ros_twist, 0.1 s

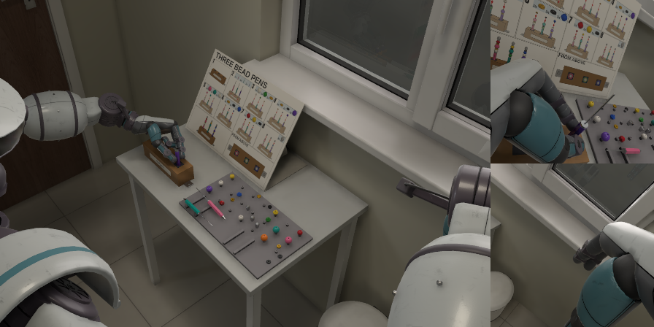R 595 -582 1175, 0 0 -100, 100 0 0, 119, tips 21 -14 152, 30 130 154, 6 130 155. L 748 267 806, -23 -83 -50, -97 21 10, 1, tips 21 -41 153, 24 -69 155, 9 -55 79. Base. Camera -16 -640 1823, 57 47 -67, 64 -77 0

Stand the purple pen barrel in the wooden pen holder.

right_twist: {linear: {x: 0.000, y: 0.000, z: 0.000}, angular: {x: 0.00, y: 0.00, z: 0.00}}
right_gripper: {position: 0.119}
right_thumb: {thumb_x: 0.000, thumb_y: 0.000, thumb_z: 0.000}
right_index: {index_x: 0.000, index_y: 0.000, index_z: 0.000}
right_middle: {middle_x: 0.000, middle_y: 0.000, middle_z: 0.000}
left_twist: {linear: {x: 0.001, y: 0.000, z: -0.024}, angular: {x: 0.00, y: 0.00, z: 0.00}}
left_gripper: {position: 0.000}
left_thumb: {thumb_x: 0.000, thumb_y: 0.000, thumb_z: 0.000}
left_index: {index_x: 0.000, index_y: 0.000, index_z: 0.000}
left_middle: {middle_x: 0.000, middle_y: 0.000, middle_z: 0.000}
cmd_vel: {linear: {x: 0.000, y: 0.000}, angular: {z: 0.00}}
